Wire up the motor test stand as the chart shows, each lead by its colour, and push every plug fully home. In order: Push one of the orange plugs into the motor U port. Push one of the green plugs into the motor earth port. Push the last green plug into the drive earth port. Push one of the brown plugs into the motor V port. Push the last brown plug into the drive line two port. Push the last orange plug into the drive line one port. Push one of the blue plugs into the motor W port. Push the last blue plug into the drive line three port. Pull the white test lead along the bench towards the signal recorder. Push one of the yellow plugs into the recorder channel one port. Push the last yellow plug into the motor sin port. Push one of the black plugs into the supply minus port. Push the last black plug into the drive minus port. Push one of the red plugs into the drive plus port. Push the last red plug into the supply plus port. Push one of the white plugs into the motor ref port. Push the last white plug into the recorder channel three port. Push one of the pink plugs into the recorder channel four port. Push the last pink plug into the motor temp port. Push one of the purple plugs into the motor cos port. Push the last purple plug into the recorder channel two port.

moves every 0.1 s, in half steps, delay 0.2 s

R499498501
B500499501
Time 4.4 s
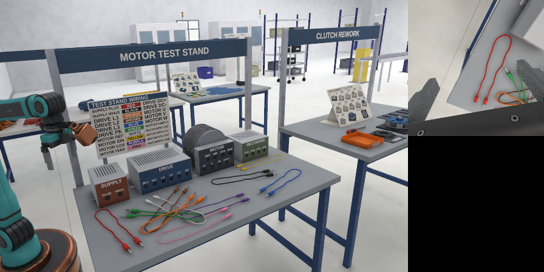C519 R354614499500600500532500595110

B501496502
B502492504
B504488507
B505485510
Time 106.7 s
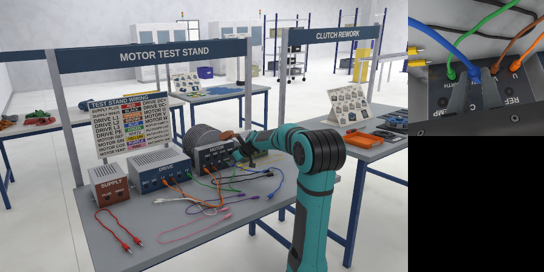C519 R524668592455573551424500435015

R472540538
R480526526
hold
hold
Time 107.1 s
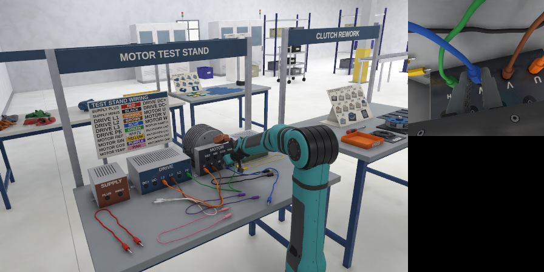C519 R518676600465573559414500449015

R500500500
hold
hold
hold
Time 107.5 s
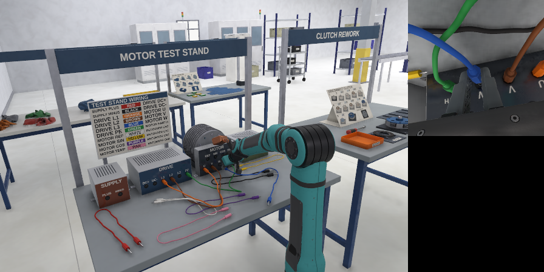C519 R517677602465572560414500449015

R499498501500500500505
R496496504
R494496508
R492496509
R492496509501500501500
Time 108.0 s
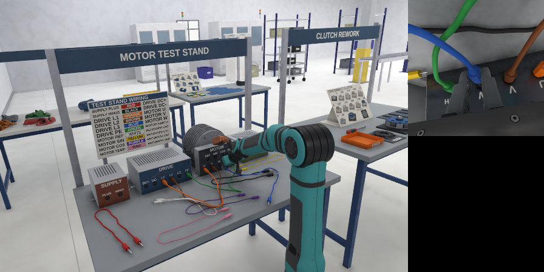C519 R517678602465572560414500449016

R491496511
R492496512
R492498512
R492498512
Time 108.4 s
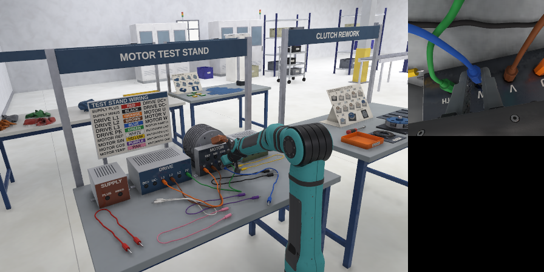C519 R516677604465572560414500449016

R494498511
R492498512
R491498514
R491498514
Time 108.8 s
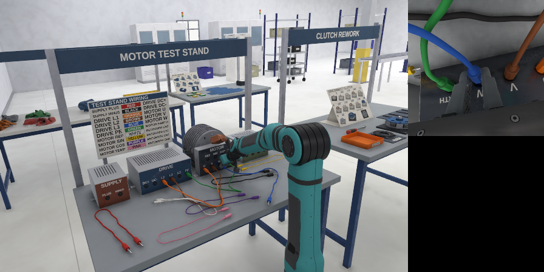C519 R515677606465572560414500449016

R491498514
R491498516
R489498518
R489498518
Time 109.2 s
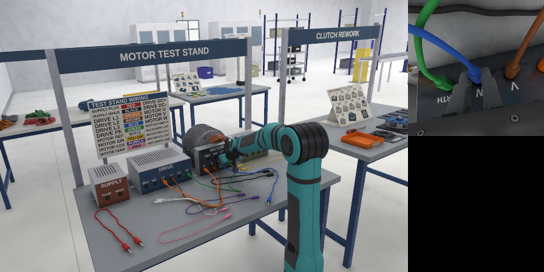C519 R514677608465573559414500449016

R491498516
R491498516
hold
hold
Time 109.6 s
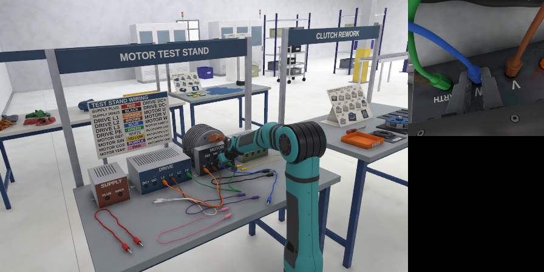C519 R512677610465573559414500449016

R491498514
hold
hold
R497498505503500500490
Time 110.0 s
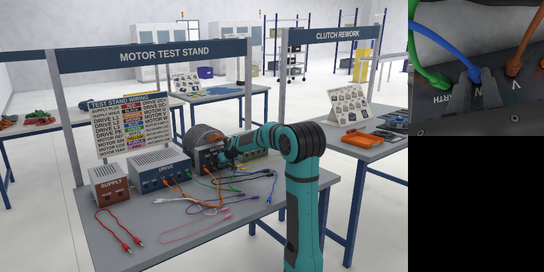C519 R512677610465573558414500449016

R500498500501500501500
R500498497
R500498497500500500512
R499498499500500500500
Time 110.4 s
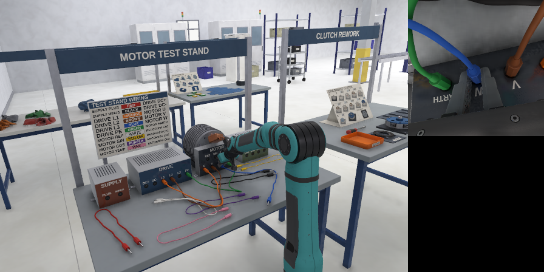C519 R512677610466573558414500449015

hold
hold
hold
R501496499
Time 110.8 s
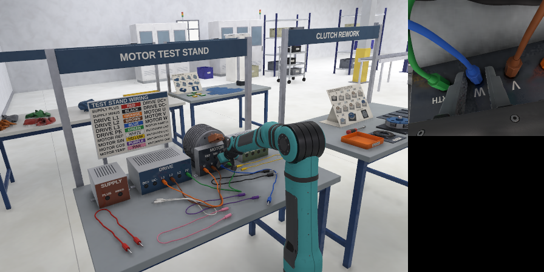C519 R512678610466574558414500449027

hold
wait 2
R506484489
R513470478
R524448460500492500500
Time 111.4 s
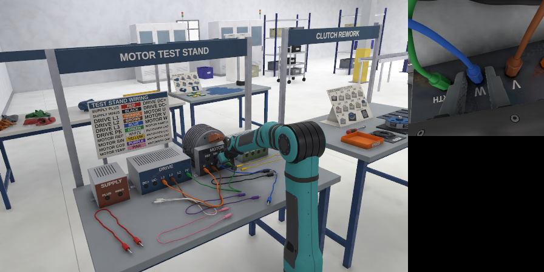C519 R512677610465573558414500449027

R537438446499482499500
R552438435497464497500
R564450427496448496500
R571466423495436494500
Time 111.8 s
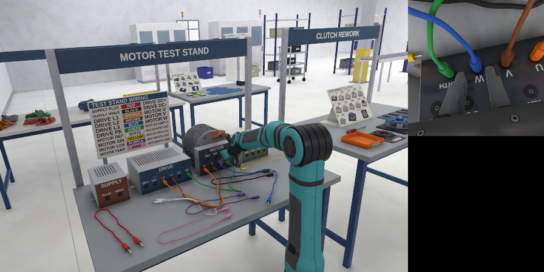C519 R516670604463574556417500445027

R576480419495430494500
R579490417493426493500
R580496415493424493500
R582498414495424491500
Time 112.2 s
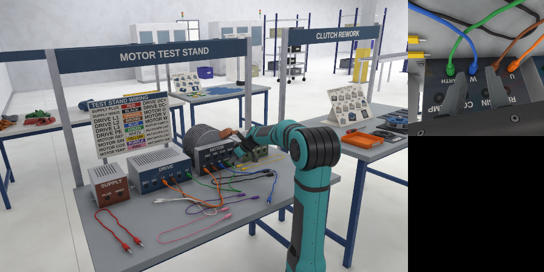C519 R526665593450576542437501423027

R582498414495424491500
R583498413495424491500
R583500413496424490500
R586500413496426490500
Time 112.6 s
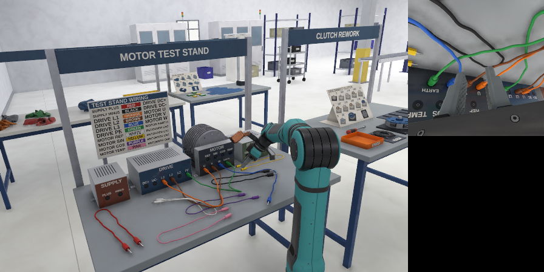C519 R541665578441580514479502402027

R586500413499426490500
R586500413499424490500
R586504413501424489500
R583514416501426489500
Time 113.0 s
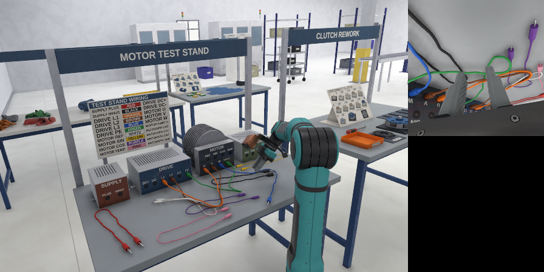C519 R553665566444582493516502401027

R578524422502430490500
R563528436500440492500
R548528452500454494500
R529518472499472496500
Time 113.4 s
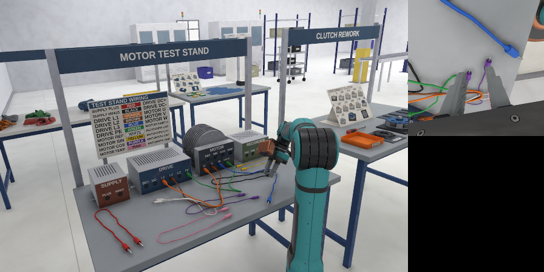C519 R568667551457586472558502419027

hold
R505502493
hold
hold
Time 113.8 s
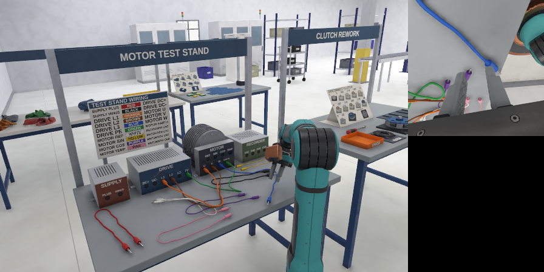C519 R573670547464586465570501429027

hold
R496492493503494495500
R493486483509486489500
R485478468516474485500
R479476455522464483500
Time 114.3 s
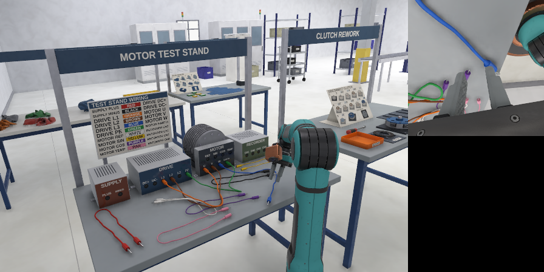C519 R573670547465587465571500429027

R472488445519454486500
R471504440515448490500
R473518449506454495500
R481522461501464499500
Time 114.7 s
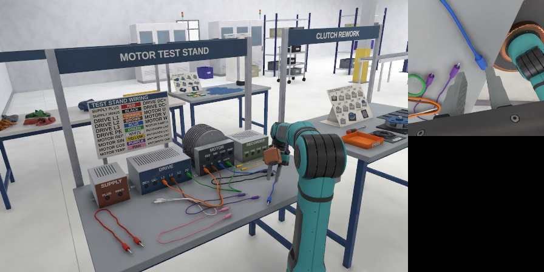C519 R569667539481593469584500446027

R489514475499478501500
hold
R498500494
hold
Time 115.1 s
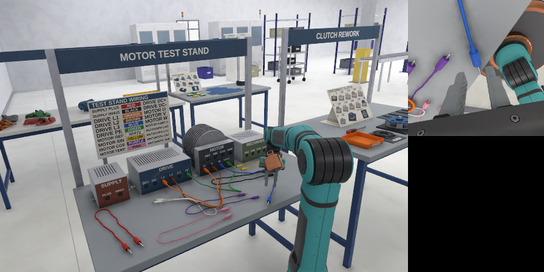C519 R566671533488594467593499464027

hold
R499512493496502501500
R497526487490502504500
R494548481483502507500
R493560477478502509500
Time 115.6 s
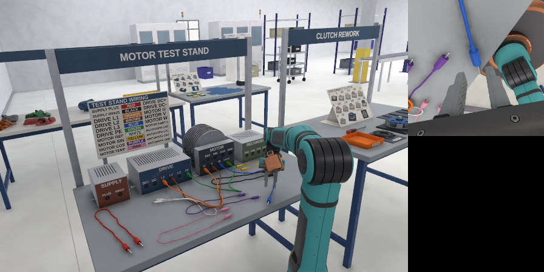C519 R565672533487593466593500464027

R494564478480500507500
R495554483484500506500
R496540490490500504500
R498524494
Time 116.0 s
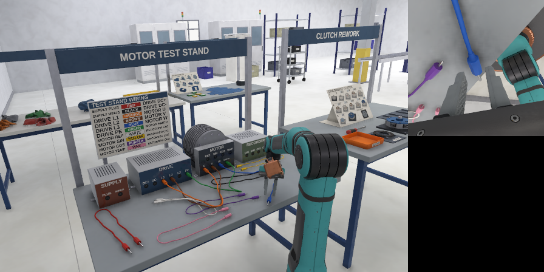C519 R564681530483588456593500464027

R499512496
hold
hold
R500498497500500500473
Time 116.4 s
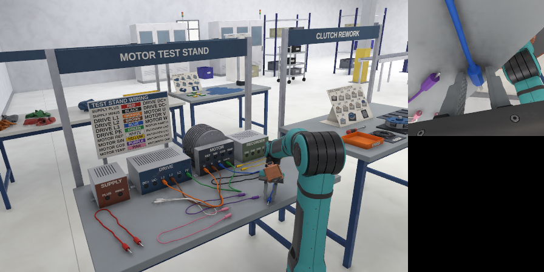C519 R564686529482586453593500464027

hold
hold
hold
hold
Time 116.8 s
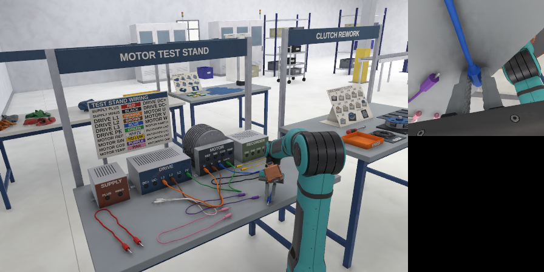C519 R564686529482586453593500464015

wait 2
R500486500503500500500
R499470499504502499500
R492444500506508498500
R481424503506518498500
R463412509503534500500
R445412517497550503500
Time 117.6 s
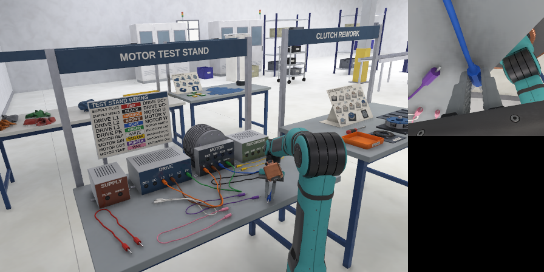C519 R564683529482587454593500463015

R425428524496562504500
R410446529496568504500
R396468534498570504500
R387484536500570506500
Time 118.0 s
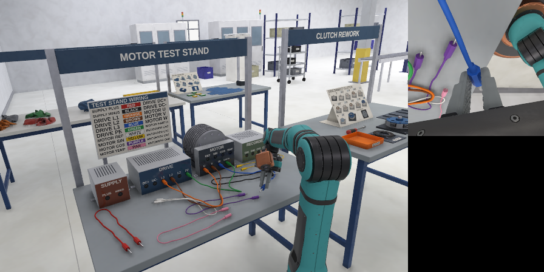C519 R556669531472587460581499442015

R383494537501570504500
R382498538501572504500
R382498538503572503500
R382498538503572503500
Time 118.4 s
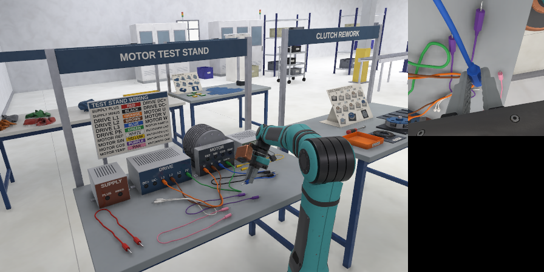C519 R538665537458587473553499415015

R382498538503572503500
R383498540503572503500
R383498540503572503500
R384498539503572503500
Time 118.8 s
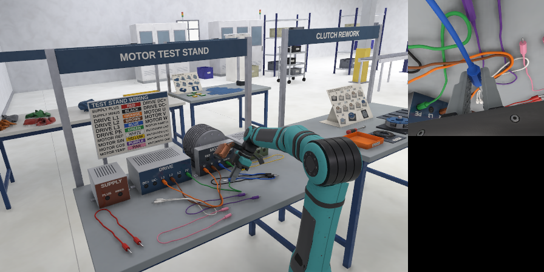C519 R519665544451587492515499401015

R384496539503572503500
R386496540503572503500
R386498540503572503500
R386500540503570503500
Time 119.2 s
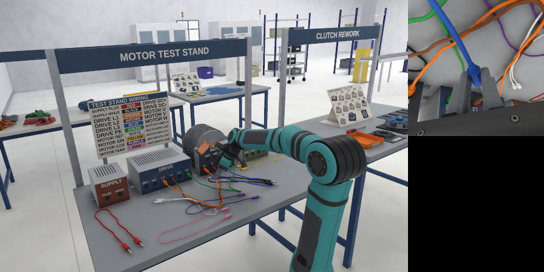C519 R500665551452587512475499403015

R387504539504570502500
R390512536504570502500
R399528537504564502500
R411542539504554502500
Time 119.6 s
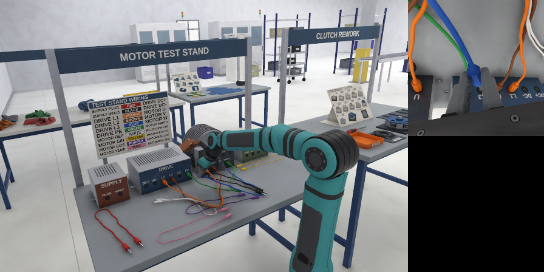C519 R484665557459587528443499418015

R430550541504538502500
R449550542501524501500
R467538535
R483526526
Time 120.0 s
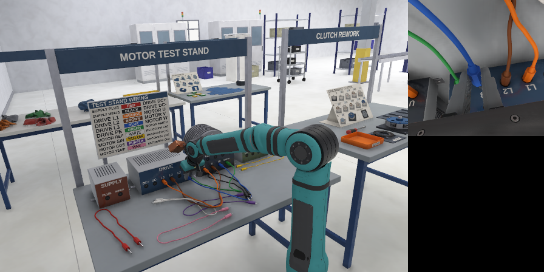C519 R468670564471586541418500443015

R491510514
hold
hold
hold
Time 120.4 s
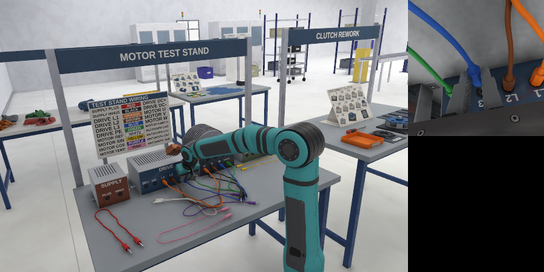C519 R463677569474586544414500449015

hold
hold
R503498500
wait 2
R503496500
hold
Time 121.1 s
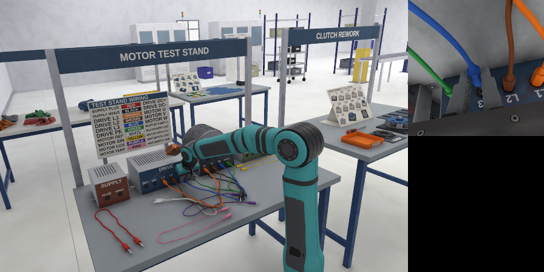C519 R462677570474586544414500449015

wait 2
R501498499500500500505
R499496501500502500500
R496496504
R494496508503502500500
R494496511
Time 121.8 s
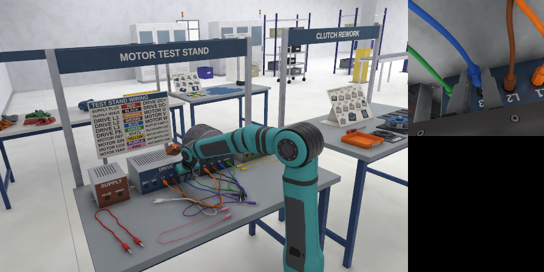C519 R462677570474586544414500449016

R494496511
R494498511
R494498511
R494498514
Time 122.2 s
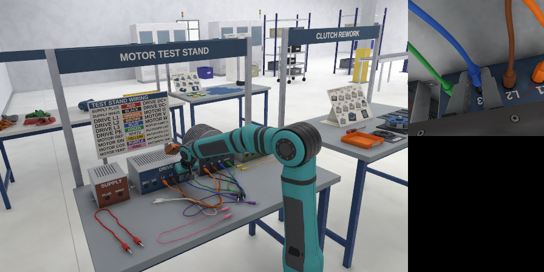C519 R461677572475586545414501450016

R494498514
R494498514
R494498514
R492498515
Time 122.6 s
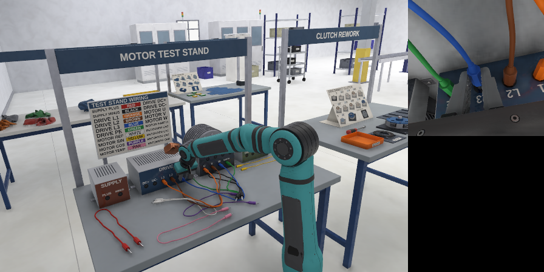C519 R460677574475586545414501450016

R494498514
R492498515
R491498516
R489498521
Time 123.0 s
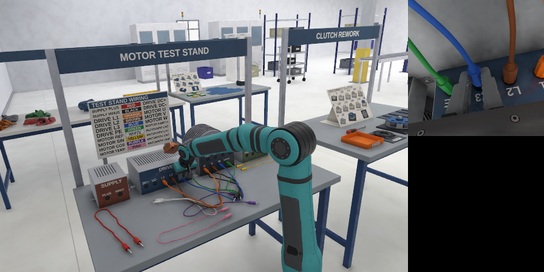C519 R459677575475586544414501450016

R489498518
R491498516
R492498515
hold
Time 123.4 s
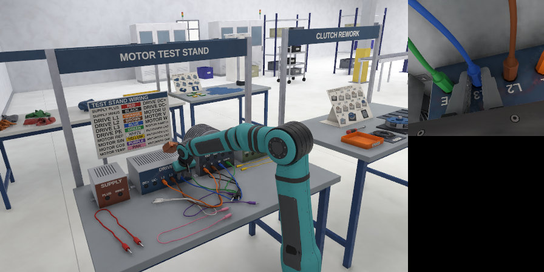C519 R458677578475586544414501450016

hold
hold
hold
R495498510503500503490
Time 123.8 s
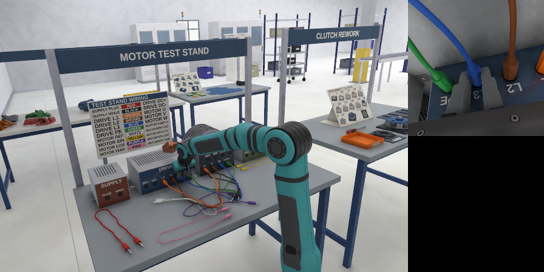C519 R458677578476587543414501450016

R498498504
R500498500503500500500
R501498499
R501498499501500499512
hold
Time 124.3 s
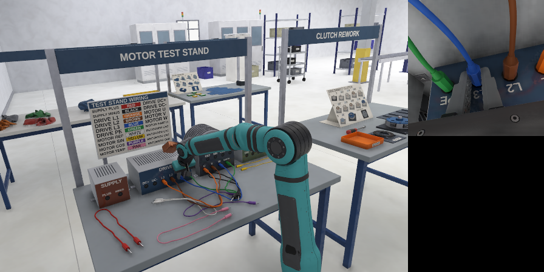C519 R458677578475587543414501450015

hold
hold
hold
R501496499
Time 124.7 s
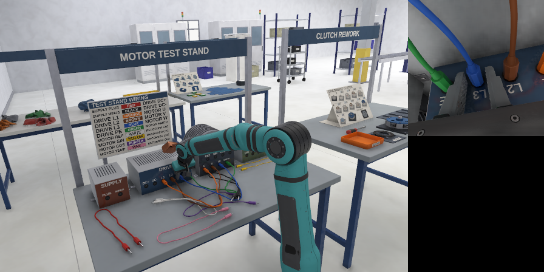C519 R458677578476587543414501450027

hold
hold
R505484493500500503500
R509470484498500504497
R520450466497500503500
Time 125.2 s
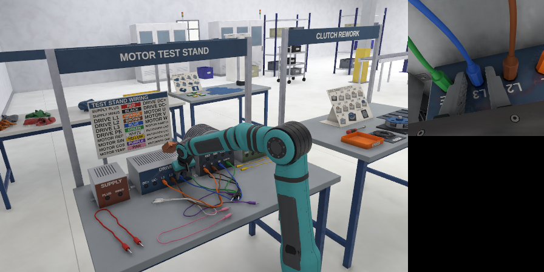C519 R458677578476587544414501450027

R532438445496500498500
R543444416493500495500
R553456391489500494500
R561474373485500492500
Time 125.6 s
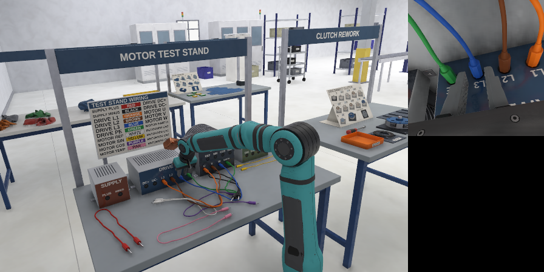C519 R461669572475587542414500450024

R563486363484500491500
R566496358482500489500
R568498357482500489500
R567500355481500490500
